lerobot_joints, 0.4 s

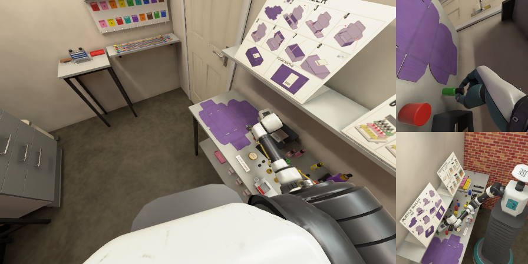R joints 2 33 85 -7 -47 15, 463 -547 77, 5 -52 -86, 98 -15 15, 5, tips 15 33 124, 15 63 125, 7 44 70, -10 40 62, -21 40 56. Torso joints 439. Base. Head -14 55. Camera 60 -23 711, 55 -14 -82, -24 -97 0
{"j1.pos": 1.7, "j2.pos": 33.2, "j3.pos": 85.1, "j4.pos": -6.8, "j5.pos": -47.4, "j6.pos": 14.6, "grip.pos": 5, "thumb_x.pos": 14.9, "thumb_y.pos": 33.1, "thumb_z.pos": 124.3, "index_x.pos": 15.3, "index_y.pos": 62.5, "index_z.pos": 125.1, "middle_x.pos": 6.8, "middle_y.pos": 44.1, "middle_z.pos": 69.6, "ring_x.pos": -9.7, "ring_y.pos": 40.2, "ring_z.pos": 61.8, "little_x.pos": -20.6, "little_y.pos": 39.5, "little_z.pos": 55.8, "t1.pos": 439.4, "forward.pos": 0.0, "left.pos": 0.0, "turn_left.pos": 0.0, "pan.pos": -14.0, "tilt.pos": 55.1}

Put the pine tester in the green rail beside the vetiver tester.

{"j1.pos": 15.4, "j2.pos": 24.0, "j3.pos": 73.3, "j4.pos": -25.5, "j5.pos": -66.2, "j6.pos": 32.1, "grip.pos": 0, "thumb_x.pos": 15.6, "thumb_y.pos": 41.1, "thumb_z.pos": 122.0, "index_x.pos": 16.1, "index_y.pos": 55.1, "index_z.pos": 122.8, "middle_x.pos": 6.8, "middle_y.pos": 44.1, "middle_z.pos": 66.2, "ring_x.pos": -9.6, "ring_y.pos": 40.1, "ring_z.pos": 58.4, "little_x.pos": -20.9, "little_y.pos": 40.1, "little_z.pos": 52.9, "t1.pos": 439.4, "forward.pos": -0.1, "left.pos": 0.0, "turn_left.pos": 0.0, "pan.pos": -14.0, "tilt.pos": 55.1}
